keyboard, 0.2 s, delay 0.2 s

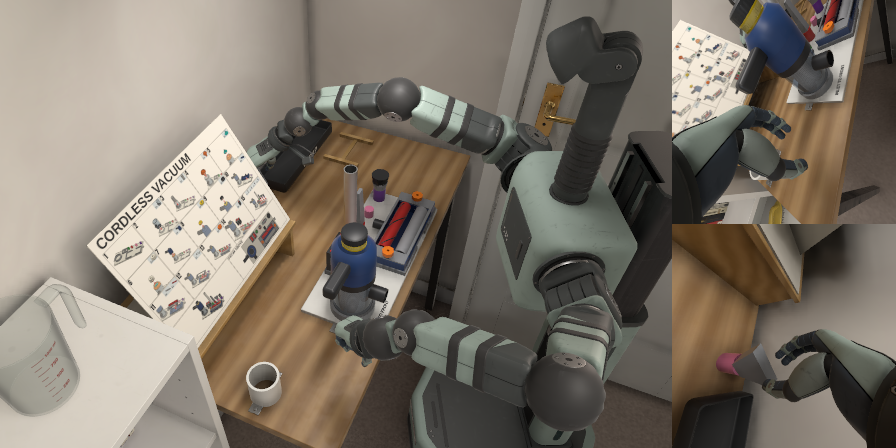R -208 983 1166, -18 91 38, -90 1 -44, 32, tips 12 17 104, 20 62 105, 5 62 105, -8 34 55. L 35 950 596, 1 100 -1, 52 -1 -86, 42, tips 12 -12 104, 19 -66 105, 5 -66 105, -9 -34 56. Base. Camera 1092, 0 71 70, 100 0 0

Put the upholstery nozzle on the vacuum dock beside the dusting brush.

R> f15 s1 i1 x5 thumb 0 -3 0 middle 0 1 0 ring -1 0 1 L> x1
